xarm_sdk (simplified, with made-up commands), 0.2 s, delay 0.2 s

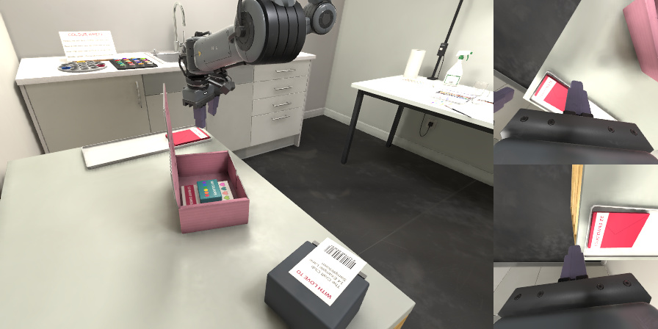R 297 -117 90, 18 -3 -98, 39 92 5, 0. L 261 43 104, 5 -10 -99, 17 98 -9, 0. Base. Camera -140 766 441, 27 -82 -51, -94 -33 4
right.set_servo_cartesian([297.5, -116.9, 90.5, 177.3, 10.3, 156.8])
right.set_gripper_position(0)
left.set_servo_cartesian([261.0, 42.6, 104.5, -174.7, 3.9, 170.8])
left.set_gripper_position(0)
base.move(0.0, 0.0, 0.0)

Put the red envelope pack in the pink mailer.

right.set_servo_cartesian([308.8, -95.5, 66.4, 177.9, 5.2, 150.2])
left.set_servo_cartesian([355.9, 39.3, 88.1, -171.2, 1.7, 157.2])
left.set_gripper_position(9)
base.move(-0.1, 0.0, 0.0)
